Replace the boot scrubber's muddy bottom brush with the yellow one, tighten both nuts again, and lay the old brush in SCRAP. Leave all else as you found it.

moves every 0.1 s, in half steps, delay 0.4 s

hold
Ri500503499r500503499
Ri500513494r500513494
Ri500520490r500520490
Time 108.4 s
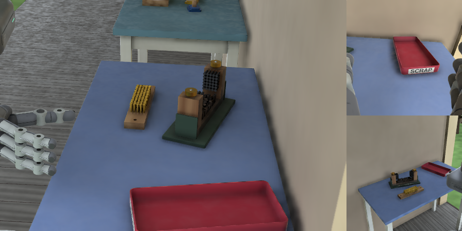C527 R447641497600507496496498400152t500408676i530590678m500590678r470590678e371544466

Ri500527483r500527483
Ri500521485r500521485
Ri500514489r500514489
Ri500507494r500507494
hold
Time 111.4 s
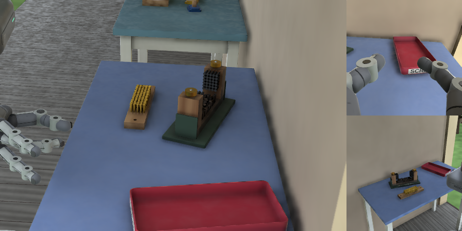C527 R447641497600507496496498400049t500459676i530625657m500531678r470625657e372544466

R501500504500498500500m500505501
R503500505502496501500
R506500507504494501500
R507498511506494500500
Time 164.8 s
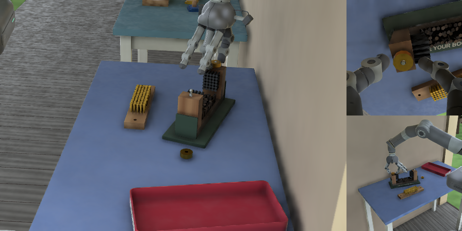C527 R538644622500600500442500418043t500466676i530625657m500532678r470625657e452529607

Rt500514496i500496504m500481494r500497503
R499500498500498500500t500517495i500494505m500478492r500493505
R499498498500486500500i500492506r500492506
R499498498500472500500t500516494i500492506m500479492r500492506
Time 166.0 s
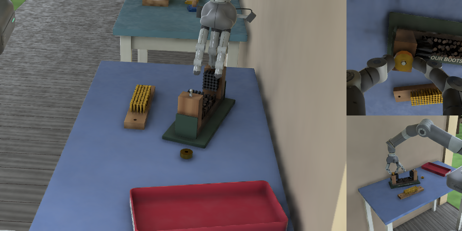C527 R538644622500600500475500403024t500474676i530608669m500522677r470607669e453528604

R501498498500418500500i500494503
R502498499500402500500e517490461
R502498499500400500500
R502498499502398501500
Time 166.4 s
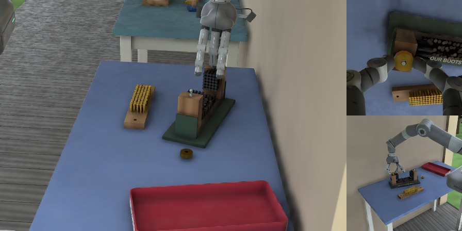C527 R538644622500600500477500403024t500474676i530600673m500522677r470600674e453528604

R502498499501400502500
R501498502500400500500
R501498502500400500500
R501498502500400500500
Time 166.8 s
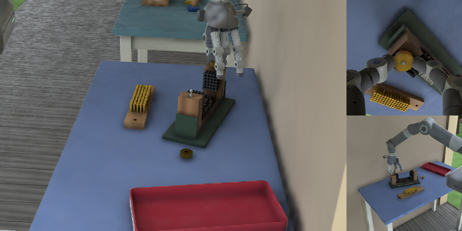C527 R539644621500600499544499410024t500474676i530595676m500522677r470595676e456526597

R501498502500400500500
R501498502501400502500
R499498502501400502500
R499498502500400500500
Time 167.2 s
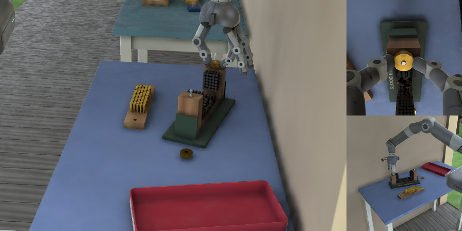C527 R539644621500600499594500467025t500474676i530594676m500522677r470595676e459526591

R499498502500398500500
R499498502501400502500
R498498501501400502500
R496498501500400500500m500480493r500499500
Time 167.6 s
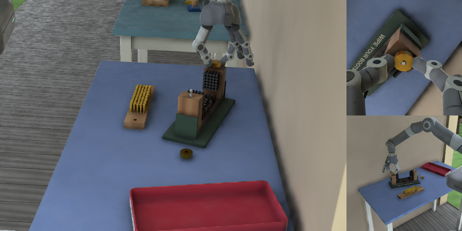C527 R539644622500600500590500543025t500474676i530594676m500522677r470595676e461526585

R496498501500400500500
R496500501500400500500
R496500501500400500500
R496498499500400500500
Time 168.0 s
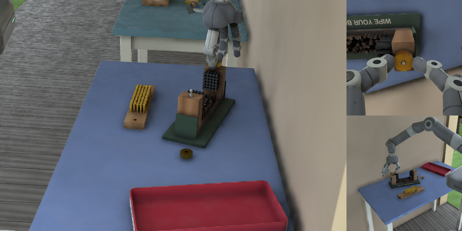C527 R539644622500600500534500594025t500474676i530594676m500522677r470595676e463527580

R496498499498400501500
R496500499498400501500
R498500499500406500500
R498498499500442500500
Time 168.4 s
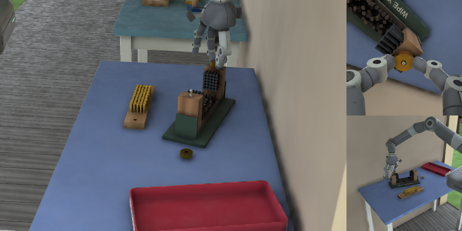C527 R539644622501600500459500591025t500474676i530594676m500522677r470594676e465528575

hold
hold
R498500499500500500500
hold
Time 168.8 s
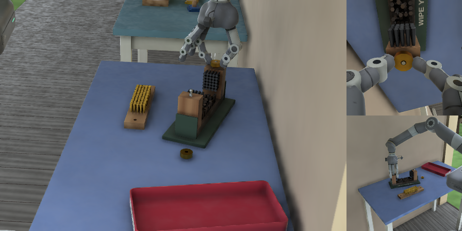C527 R538644622500600500408500538025t500474676i530594676m500522677r470594676e466530571

hold
Rt500511496m500485494
Rt500504499m500495499
Rt500499500m500501500
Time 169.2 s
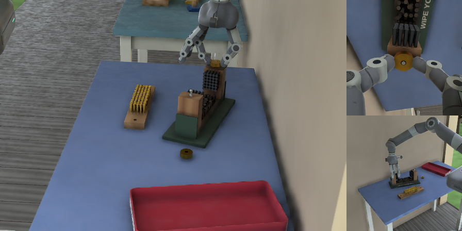C527 R538644622500600500405500530024t500474676i530594676m500522677r470594676e467530570

R498500499500508500500t500498500m500502500
R498500499500544500500t500497500m500503500
R500500500500582500500t500496500m500504500
R502498501500598500500t500495499i500515492m500506500r500514492
R502500501500602500500i500520489m500505500r500520489
R500500500500604500500t500499500i500522486r500520488
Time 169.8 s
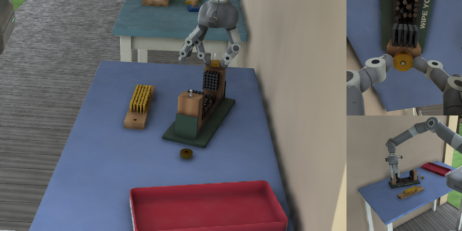C527 R538644622500600500407500536029t500471676i530594676m500523678r470594676e466530570

R500500500500606500500i500515489m500502500r500514491
R500498500500606500500i500510492r500511491
R502500499500604500500i500507495r500508494e494498518
R502500499500602500500r500505496
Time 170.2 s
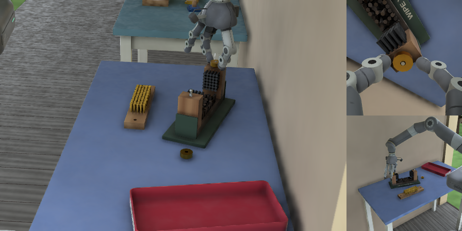C527 R538644622500600500457500590039t500466675i530610668m500529678r470609668e465529575

R501500498500602500500
R502498499500604500500r500501499
R500500500500604500500
R499500498500604500500
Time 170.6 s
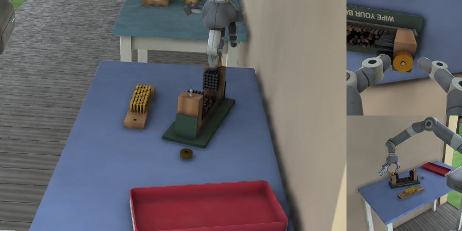C527 R539644622500600500536500593040t500467676i530624658m500530678r470623658e463527579

R499500498500606500500
R499498498500608500500
R500498500500608500500
R499500498500608500500
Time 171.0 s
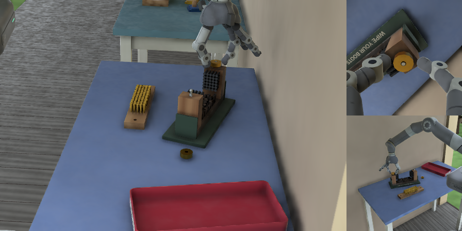C527 R539644622500600500592500539040t500467676i530624657m500531678r470625657e461527585

R499500498499608498500
R499500498499608498500
R498500501500608500500
R498502499500610500500
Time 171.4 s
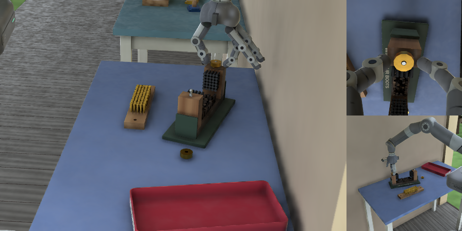C527 R539644622500600500591500458040t500467676i530624657m500531678r470625657e459526591

R498500501500610500500
R498500501500608500500
R498500501500608500500
R498502499500608500500
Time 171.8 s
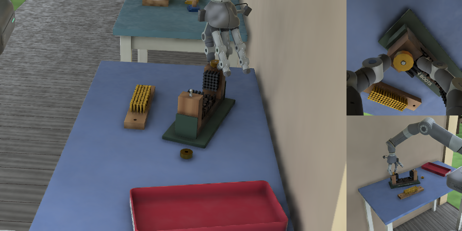C527 R539644621500600500529500404040t500467676i530624657m500531678r470625657e456527598

R498500501500608500500
R500500500500608500500
R501500502498602501500
R501500502498562501500
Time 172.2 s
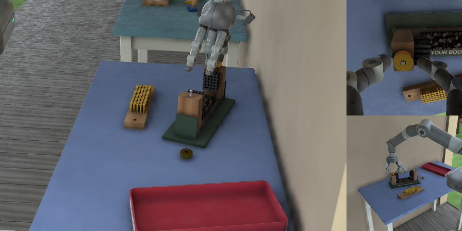C527 R538644621500600500448500415040t500467676i530624657m500531678r470625657e453528605

R500500500500520500500
Re502494493
hold
hold
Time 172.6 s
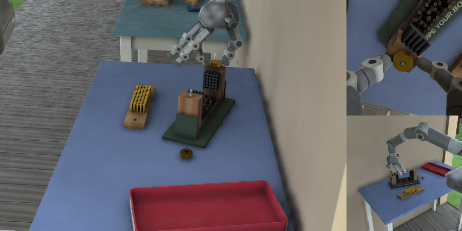C527 R538644622500600500403500476040t500467676i530624657m500531678r470625657e450532612

Rt500504500m500497500
Rt500505500m500490500
Rt500505500
Rt500505500m500496500
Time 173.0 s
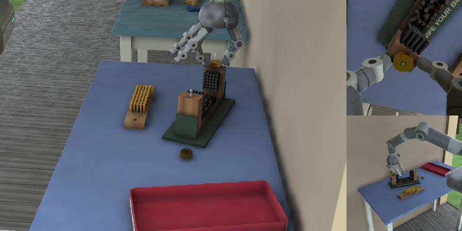C527 R538644621500600500402500479040t500467676i530624657m500531678r470625657e450532613

Rt500501500
R500500500500496500500t500506498i500497502m500492497r500497503
R500500500500486500500t500511496i500493506m500483494r500493506
R500500500500470500500t500514495i500492506m500479492r500493506
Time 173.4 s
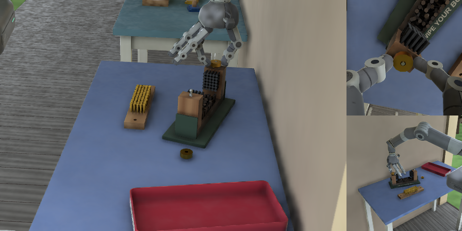C527 R538644622500600500402500479029t500471676i530624657m500523678r470625657e450532613

R499500498500438500500i500492506r500492506
R499500498500410500500t500514495i500492506m500480492r500492506
R499498498500398500500i500492505r500492506
R500498500500394500500i500492505r500492505
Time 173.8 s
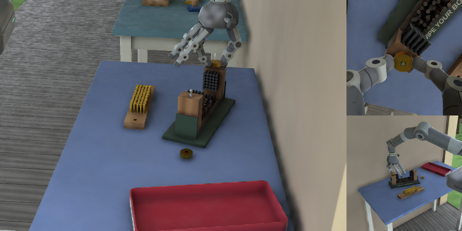C527 R538644622500600500404500471025t500473675i530620661m500521677r470621661e450532612

R500500500500394500500i500492505r500492505
R500498500500396500500i500492505r500492505
R500498500500396500500t500514496i500492505r500492505
R500500500500396500500i500492504
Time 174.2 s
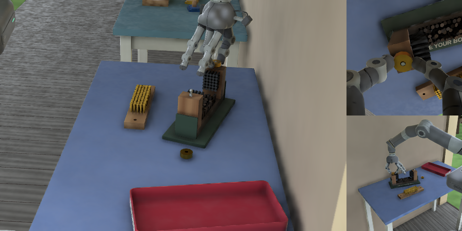C527 R538644621500600500444500417025t500473675i530610668m500521677r470611668e452529607

R500498500501396502500
R500498500501396502500
R500500500502396499500i500498501
R500498500502396499500
